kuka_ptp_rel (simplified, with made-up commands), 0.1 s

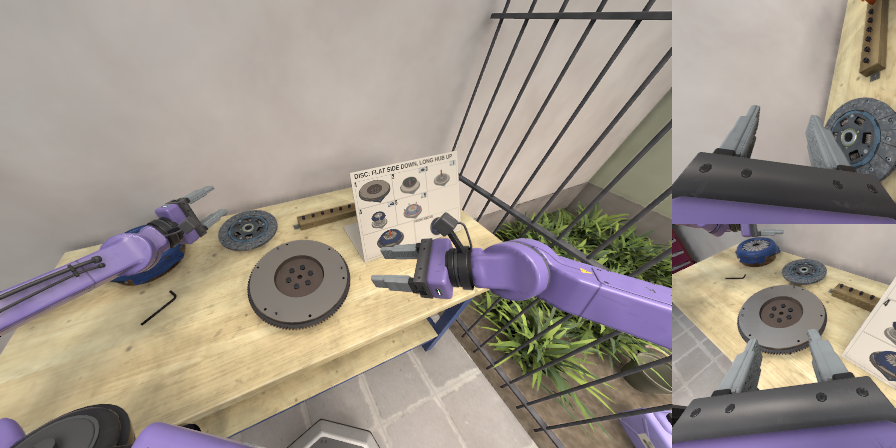R joints 127 63 60 133 120 27 -39, 416 -29 1059, 22 84 -49, 97 -20 10, 59. L joints 65 109 105 125 -45 11 59, 538 422 1066, 98 -18 -9, -14 -26 -95, 59. Torso joints 704. Base. Camera 132 15 1426, 72 14 -68, 19 -98 0

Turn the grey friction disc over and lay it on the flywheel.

R: PTP_REL {A1 -1.58, A2 -3.23, A3 0.50, A4 -2.11, A5 0.55, A6 -0.22, A7 0.15}
L: PTP_REL {A1 -5.85, A2 0.68, A3 3.56, A4 -0.06, A5 3.52, A6 0.95, A7 -4.80}
